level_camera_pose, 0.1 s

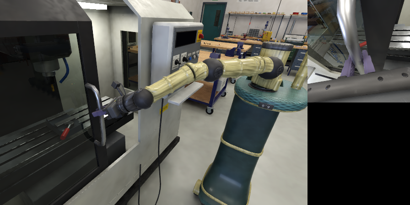R -224 373 609, -88 43 21, 23 0 97, 20. Camera 1466, 2 46 89, 100 -4 0
R444593402412543521523500597020

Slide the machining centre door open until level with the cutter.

R443594402412543520522500598060
